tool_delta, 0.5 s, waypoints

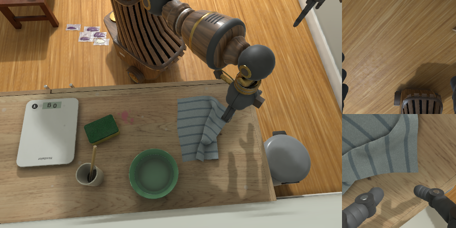R 205 645 270, 6 100 -8, 66 2 75, 37, tips 0 -29 145, 23 101 131, 0 26 147, -23 103 129. L 581 723 758, 0 100 0, -65 0 -76, 126, tips 0 76 145, 23 -74 147, 0 -74 147, -23 -74 147. Camera 713, 2 93 38, 100 -2 0

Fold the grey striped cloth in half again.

R509502548500500503499t500499500i500502498m500500500r500500500 L500500500500500500500
